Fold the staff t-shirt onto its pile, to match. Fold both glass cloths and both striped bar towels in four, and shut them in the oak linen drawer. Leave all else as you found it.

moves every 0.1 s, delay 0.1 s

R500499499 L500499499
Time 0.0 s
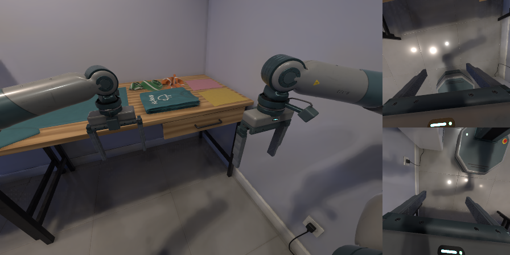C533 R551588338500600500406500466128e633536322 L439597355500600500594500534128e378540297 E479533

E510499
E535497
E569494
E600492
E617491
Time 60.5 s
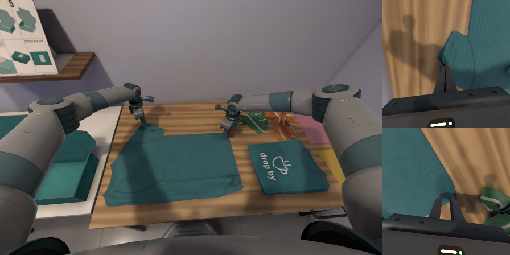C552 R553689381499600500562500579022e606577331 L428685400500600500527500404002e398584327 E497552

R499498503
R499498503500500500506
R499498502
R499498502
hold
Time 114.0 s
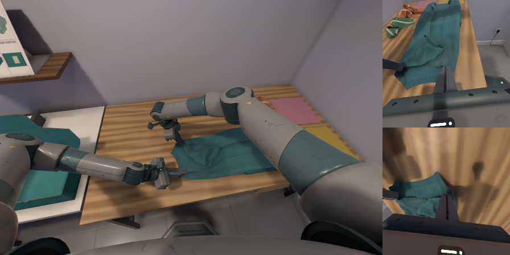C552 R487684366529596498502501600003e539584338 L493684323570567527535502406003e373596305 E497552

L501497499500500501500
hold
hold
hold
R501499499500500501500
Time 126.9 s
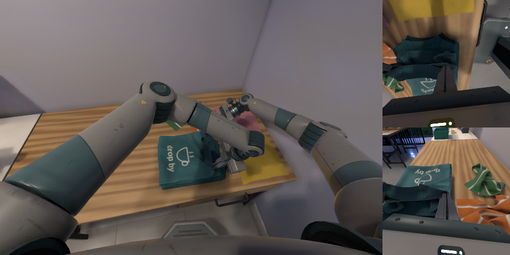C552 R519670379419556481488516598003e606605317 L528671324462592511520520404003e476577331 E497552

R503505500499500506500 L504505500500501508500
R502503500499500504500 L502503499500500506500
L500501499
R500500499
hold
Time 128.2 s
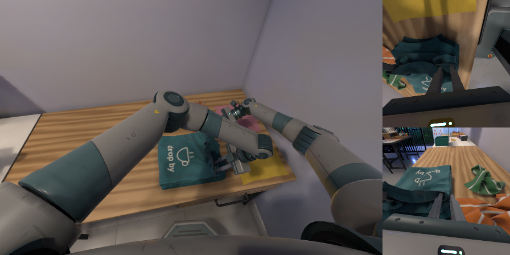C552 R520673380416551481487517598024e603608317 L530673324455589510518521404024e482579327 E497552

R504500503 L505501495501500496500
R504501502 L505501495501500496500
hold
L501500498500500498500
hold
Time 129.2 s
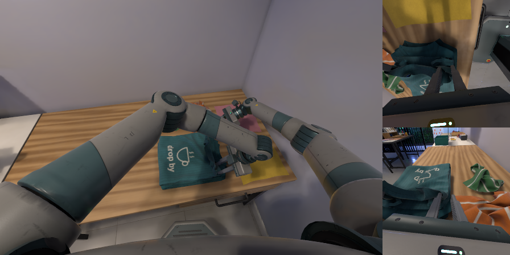C552 R524673382417552481488516598031e603607318 L534673323462592511520520404030e481580327 E497552

R527496506501500491500 L527497500502500489504e496512498
R531494507502500489500 L531496500502500486500e493512499
R531491507502500488500 L530495500503500484500
R525491505502500487500 L524494499503500484500
R519489504502500487504 L516493497503500485500
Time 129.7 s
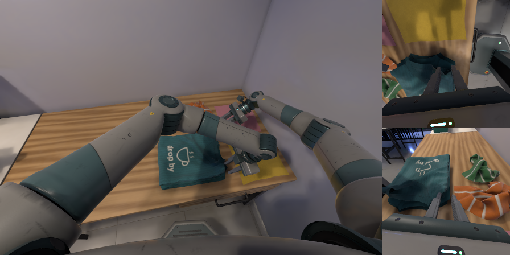C552 R537671385426565482490516598033e609599319 L546672323481597514524519405034e478583328 E497552

R511488502503500486500 L508491496502500489503
R508486500503500485503 L502488496501501493504
R505482499503500484500 L499485496500500496500
R505480498503500484500 L499482495500500497500
R503476498503500484500 L498479495501500497500
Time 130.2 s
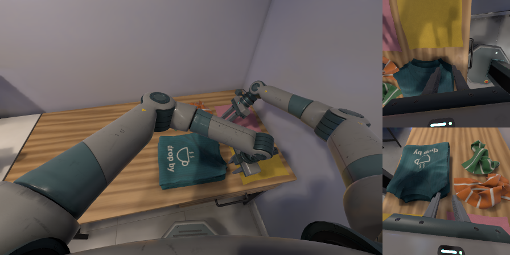C552 R541665386443581485494514599037e615589321 L548667322492598516526517405038e473581330 E497552

R502475497502500484500 L496477495501500497500
R502473497502500484503 L495475496501500498503
R501474497502500485500 L494475496500500498500
R500478497502500488500 L495479496
R500484497501500492500 L495485497500500499500
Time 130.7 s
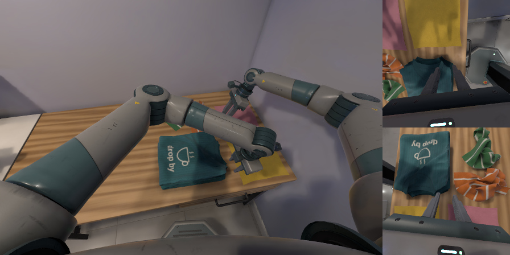C552 R542654385463592488497511599040e616577324 L547657320496599517526517405041e469577333 E497552

R499490497
R500495498500500498500 L498496499
hold
hold
hold
R498498498500501499500 L491498497499501500500e493496503
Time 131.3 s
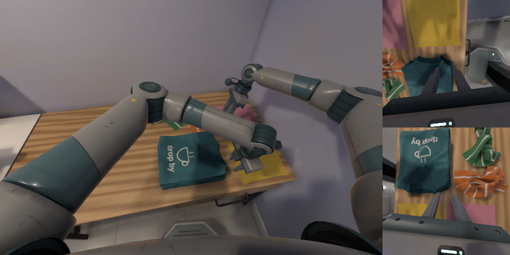C552 R542652385467594489498511599040e616575325 L546655320496599517526517405041e469576333 E497552

R498497498500502498500 L482497496499502500500
R498496498501503496500 L467494495498503499500
R498494499502504495500 L454493495497505499497
R497493498502505493500 L444491496496506499500
R497492498502507492497e495488506 L440491497496506500500
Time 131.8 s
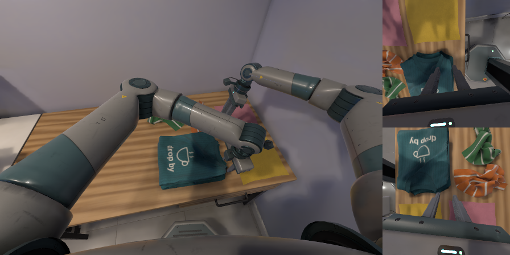C552 R542651384471595491502510599040e615573326 L534653319498599514522514404038e453573337 E497552

R497493497502507492500 L440491499496506501500
R497493497502507492500 L442491501496507501500
R497493496502507492500 L444491503496507501500
R496492496502507491500 L446491505496507500500
R495493495502507491500 L448492508496507500500
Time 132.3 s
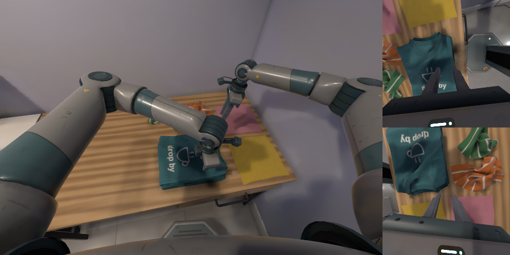C552 R541648384482598496514506599037e614568328 L509649320499600509512509401038e427569339 E497552

R494492495502506491500 L450492509496507500500e445484492
R493493495501506492500 L454492511496507500500
R494493495501506492500 L456492513496507500500
R494493495501507493500 L460492514496507500500
R493493494502507493500 L462493516496508501500
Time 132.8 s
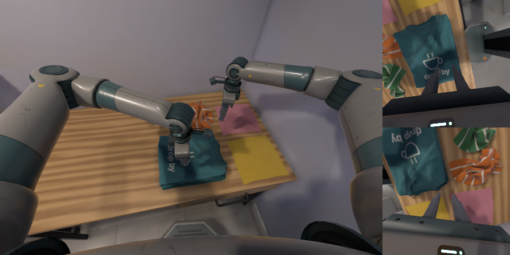C552 R539646382495600500525502597037e609564331 L489646325501600503501503400038e404563334 E497552

R492493492501508496500 L463493521498510501500
R490493490501508498500 L463493526499512500500
R489493488500508500500 L463493533500514500500
R486492486500508500500 L463492539500514500500
R485493485500508500500 L464492544501514500500
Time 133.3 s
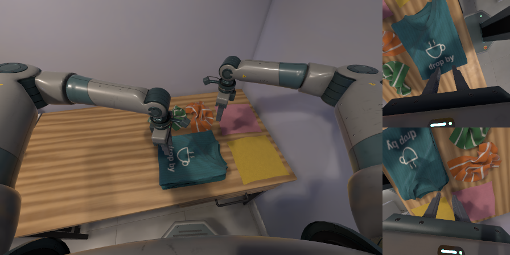C552 R535643378499600501536499593037e607563333 L472643337501600500483500401038e388557328 E497552

R484493484500508500500 L466493547501514500500
R483494483499509500500 L470494549501514500500e489490494
R482494482499509500500 L474494551501514501500
R482495482500509500500 L480494550501514501500
R483495482500508500500 L486495548501513500500
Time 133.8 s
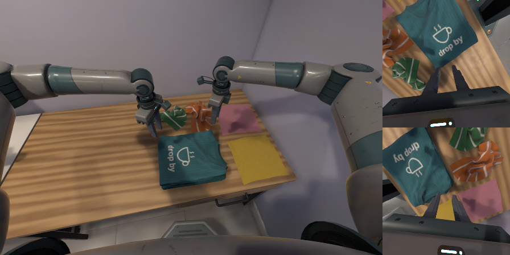C552 R528640372500600501548499588037e604563335 L459641359500600500463500407038e383553325 E497552

R483496483500508500500 L495496547501513500500
R483496483500507500500 L503496546501512500500
R482497482500507500500 L512496547501512500500
R481497482500507501500e488499505 L519496547501511500500
R482497482500507501500 L524498545501511501500
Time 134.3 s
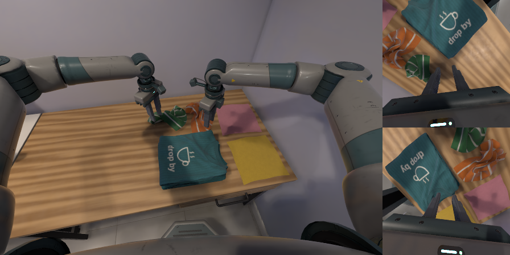C552 R520639364500600501558499581037e600563336 L459639381501600499445500416038e394554331 E497552

R483497484500507500500 L527498541501510501500e550503520
R486498486499505500500 L525498533501508500500e544503516
R490499490499504500500 L520498524502506500500
R494499493 L512499512
L505499504
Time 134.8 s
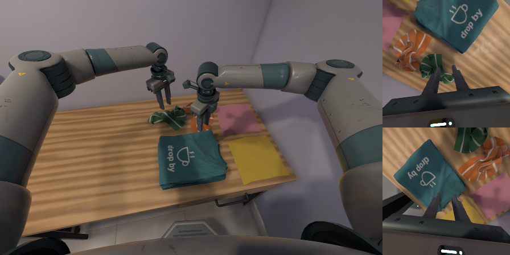C552 R513638359500600501565500576037e595563338 L469638396500600499435500424038e410555337 E497552

hold
hold
L500499499500500500500
hold
hold
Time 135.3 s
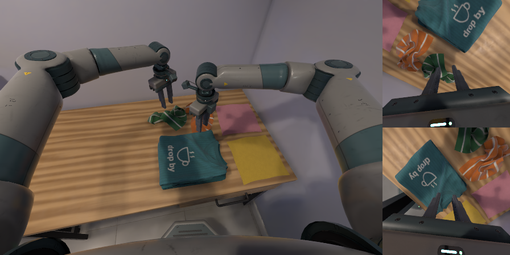C552 R513638358500600501565500576037e595563338 L469638397500600500435500424038e410555337 E497552

hold
R500499499
L500499498
R501499499 L501498498
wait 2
R500499499
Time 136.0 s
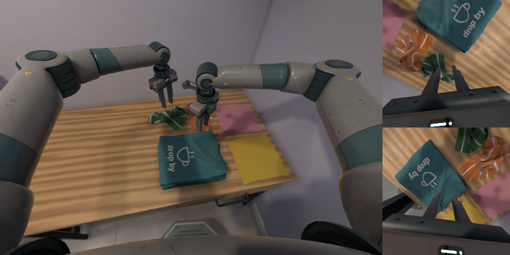C552 R513638358500600501565500576037e596563338 L470638397500600500435500424038e411555337 E497552

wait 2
B500501497
B498503488
B497506476
B495509464
B494513453
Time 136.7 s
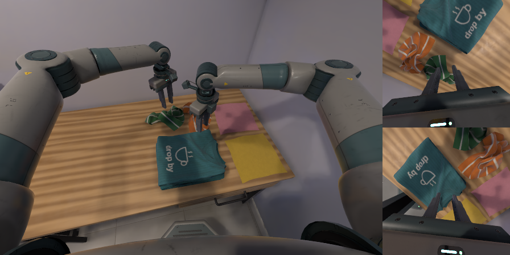C552 R513638358500600501565500576037e597563336 L470638397500600500435500424038e412555338 E497552

L500499498 B493515443
B492517435
B491519429
B491521425
B491521423
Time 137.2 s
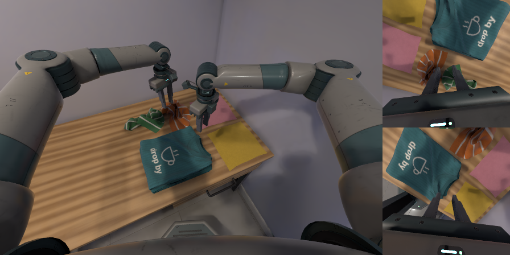C552 R513638358500600501565500576037e598563334 L470638397500600500435500424038e413555339 E497552

B491520424
B492520426
B492519431
B493516438
B493513447
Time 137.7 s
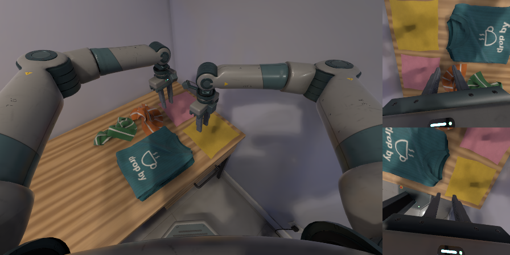C552 R513638359500600501565500576037e597563335 L470638397500600500435500424038e412555338 E497552

B495511457
B496509469
B498505481
hold
hold
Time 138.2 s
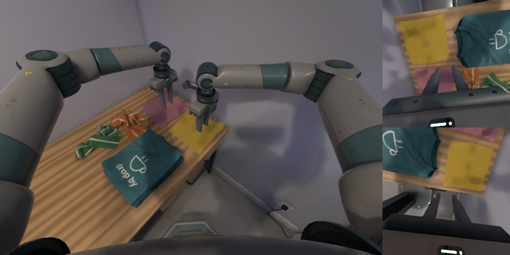C552 R513638359500600501565500576037e596563338 L470638397500600500435500424038e411555337 E497552

hold
hold
hold
R500500498 L500499498
R500505499e499507500 L500504499e504508501
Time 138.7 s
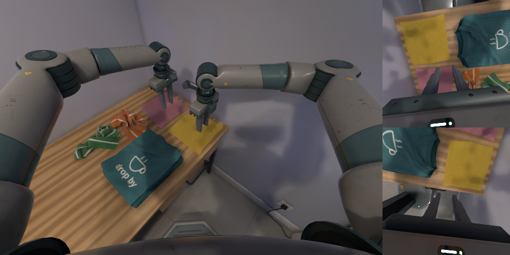C552 R513638358500600501565500576037e596563338 L470638397500600500435500424038e410555337 E497552

R500513499e499515500 L500513499e504516501
R500521499e499522500 L500522499e504524501
R500527499e498527500 L500527499e504528501
R500526499e498526500 L500526499e504527501
R500523499e499524500 L500522499e504525501
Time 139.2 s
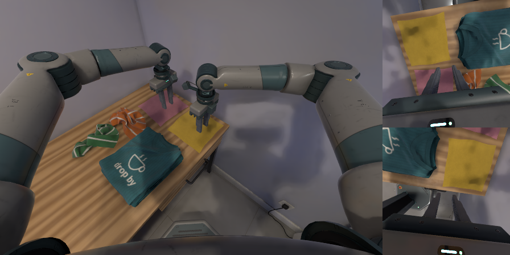C552 R513640359500600501565500576037e595565338 L470640397500600500435500424038e411557337 E497552

R500520499e499522500 L499520498e503524501
R500519498e499521500 L499519498e503523501
R500518499e499520501 L499518498e503521501
R499520499e499523501 L500520499e504523501
R500523499e499526501 L500523499e504526501
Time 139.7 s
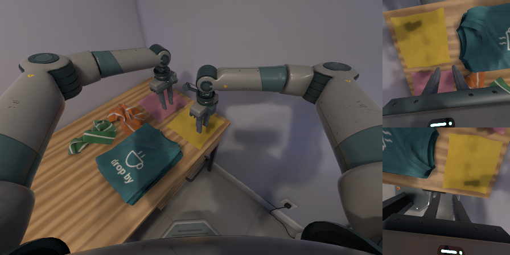C552 R513640359500600501565500576037e595565338 L470640397500600500435500424038e411557337 E497552

R500522499e499526501 L500522499e504527501
R500515499e499520501 L500515499e503522500
Le503511501
hold
hold
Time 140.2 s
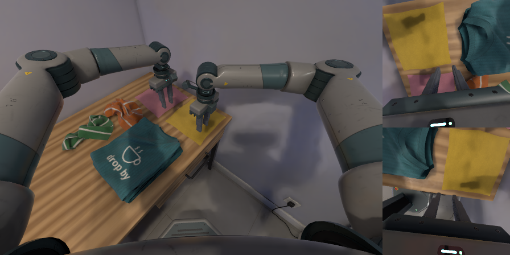C552 R513638358500600501565500576037e596562338 L470638397500600500435500424038e410554337 E497552

hold
hold
R500504500 L500504499
R501509500 L500509499
R501517500 L500516500
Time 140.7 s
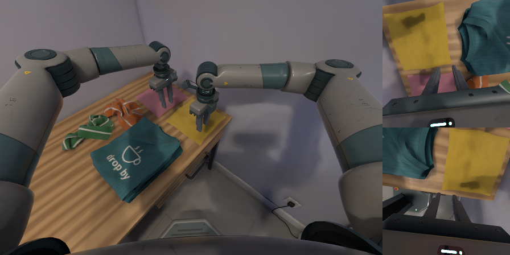C552 R513639359500600501565500576037e595563338 L470639397500600500435500424038e411555337 E497552

R502523500 L500522501
R502528501 L500527502
R503530502 L500531501
R502531502 L500531501
R502528502 L500528501
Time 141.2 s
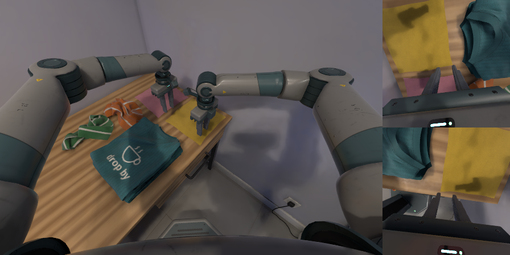C552 R514650360500600500565500576037e595570337 L470650398500600500435500424038e413563337 E497552

R502522501 L499521501
R501515501 L499515500
R500508500 L500508499500499500500
R500503499 L500503499
hold
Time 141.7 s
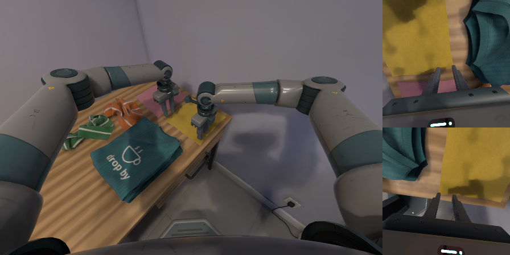C552 R515658360500600500565500576037e595574336 L470658399500600500435500424038e415567337 E497552

hold
hold
R499500500 L500500499
R498502501 L500502499
R497505502500499500500 L501505499
R496507502 L501507499
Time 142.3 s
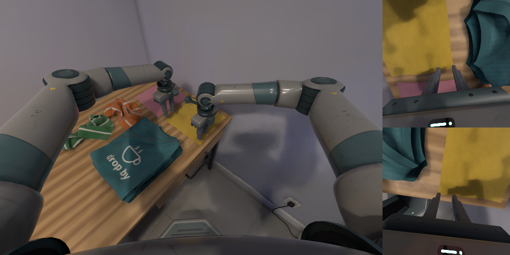C552 R514659361500600501565500576037e594575336 L470659399500600500435500424038e416568337 E497552

R496509502 L501509500
R496510502 L501509500
R497511502 L501510500e510507501
R497511501 L501510499e508506500
R499511500 L500511499e508507500
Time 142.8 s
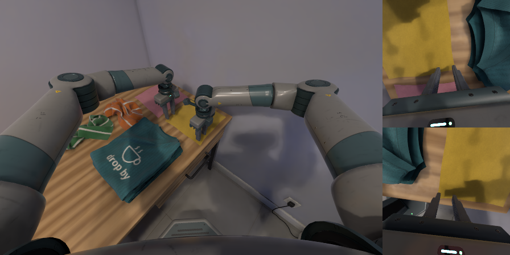C552 R513664362500600500565500576037e592578336 L471664399500600499435500424038e418571337 E497552

R500511499 L499511499
R500511499 L500511499
R500510499 L500510499
R500508499 L500508499
R500506499 L500505499
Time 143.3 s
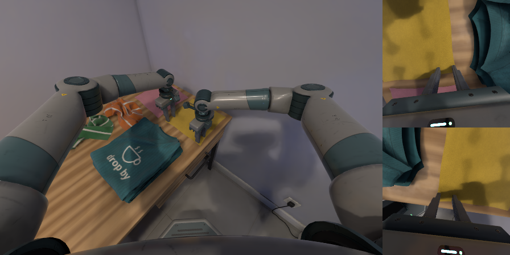C552 R513669362500600500565500576037e591581336 L470669399500600499435500424038e419574336 E497552

hold
R500502499500500500497 L500502498500500500497
hold
hold
hold
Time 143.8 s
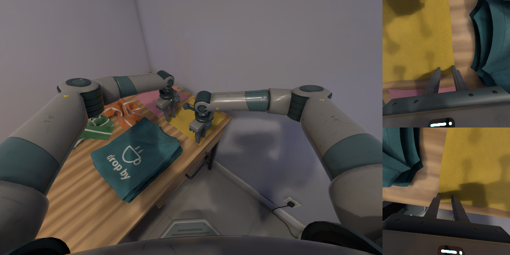C552 R513670363500600500565500576034e591581336 L470670400500600500435500424035e420574337 E497552

hold
R500501499500500500497 L500501498500500500496
R500501499500500500497
R500501499500500500497
hold
R500501499500500500497 L500501498500500500495
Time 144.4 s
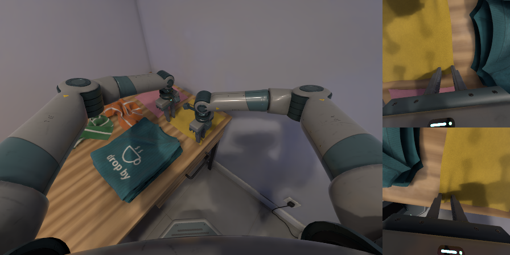C552 R512670363500600500565500576029e591581336 L471670400500600500435500424031e419574337 E497552

hold
hold
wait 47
R500502499500500500495 L499501499500500500495
hold
hold
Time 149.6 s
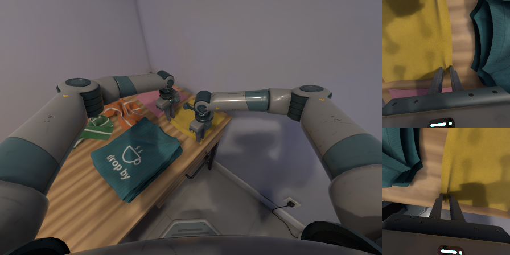C552 R512670363499600500565500576021e591581336 L470670400500600500435500424021e419574337 E497552

hold
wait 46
R501501499500500500495 L500501498500500500495
hold
hold
L499501499500500500497
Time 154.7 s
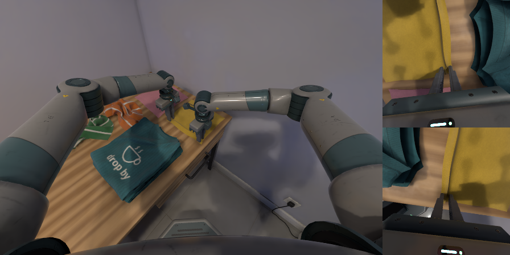C552 R513670363499600500565500576016e591581336 L471670399500600500435500424016e419574337 E497552

hold
hold
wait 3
L499501498500500500503
hold
L499501498500500500497
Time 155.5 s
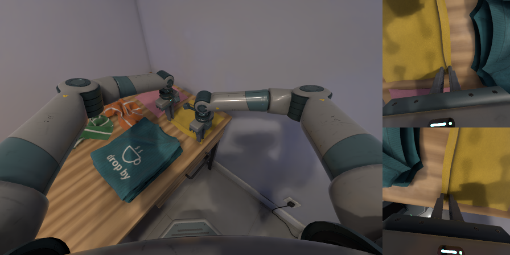C552 R512670363499600500565500576016e591581336 L471670399501600500435500424016e419574337 E497552

hold
hold
hold
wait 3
L500501499500500501503
hold
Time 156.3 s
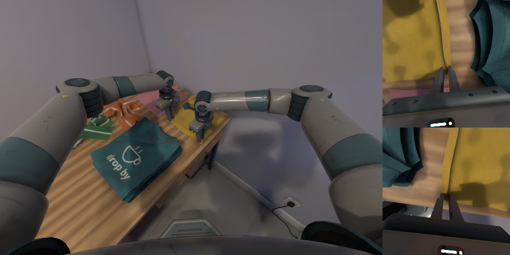C552 R512670363499600500565500576016e591581336 L471670399501600500435500424016e419574337 E497552

hold
L499501499500500500497
hold
hold
hold
hold
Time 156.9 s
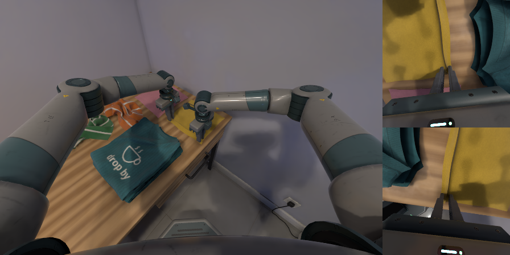C552 R512670363499600500565500576016e591581336 L471670400500600500435500424013e419574337 E497552

hold
L499501498500500500503
hold
hold
L500501499500500500497
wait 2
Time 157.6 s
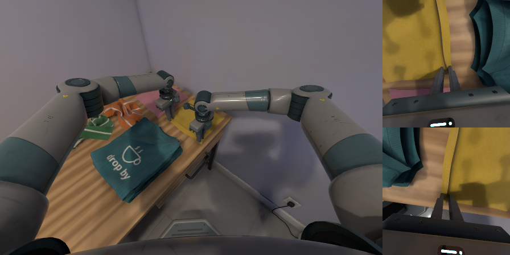C552 R512670363499600500565500576016e591581336 L471670400500600500435500424013e419574337 E497552

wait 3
L499501498500500500503
hold
hold
L499501499500500500497
hold
